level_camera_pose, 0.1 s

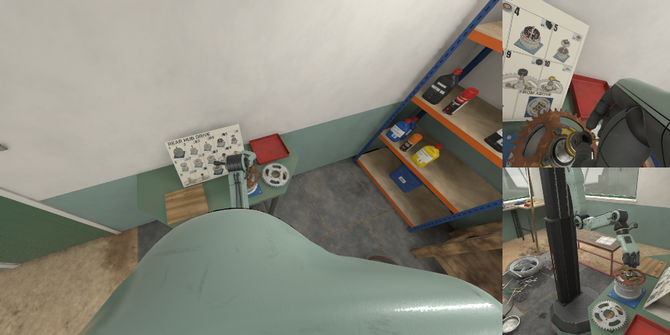R -36 788 492, 0 100 0, 32 0 95, 12, tips 22 34 129, 23 78 130, 8 52 90, -13 48 80. Base. Head -14 58. Camera 993, 0 84 53, 100 0 0
R491697373500600500532500595012t500500500i500500500m500500500r500500500 B500500500 E500500

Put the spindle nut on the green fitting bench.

R491697373500600500532500595007t500505500i500496501
